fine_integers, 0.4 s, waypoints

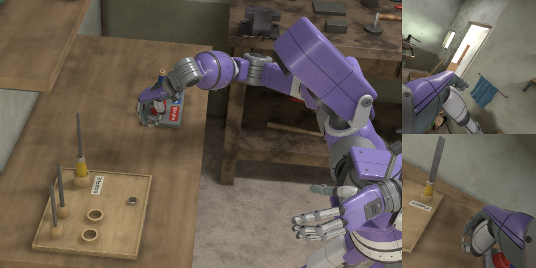R 580 -285 143, 1 0 -100, 93 -36 1, 17, tips 15 29 124, 24 61 126, 6 62 125, -10 42 56. L 249 380 456, 84 -39 -38, -44 -89 -7, 96, tips 15 12 123, 21 -106 124, 4 -106 125, -13 -107 122. Base. Camera 523 1239 1291, -5 -79 -61, -100 2 6
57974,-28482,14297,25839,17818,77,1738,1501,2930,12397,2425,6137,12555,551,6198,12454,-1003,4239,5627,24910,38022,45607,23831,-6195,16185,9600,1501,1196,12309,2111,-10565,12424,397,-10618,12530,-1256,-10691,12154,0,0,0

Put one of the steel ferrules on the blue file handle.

56615,-43066,17783,27653,14804,30,254,1685,4483,11947,2247,5235,12258,543,5511,12168,-1001,4244,5618,24872,38054,45606,23842,-6188,16183,9600,1500,1196,12309,2111,-10564,12424,397,-10617,12530,-1257,-10691,12154,10,-9,-1
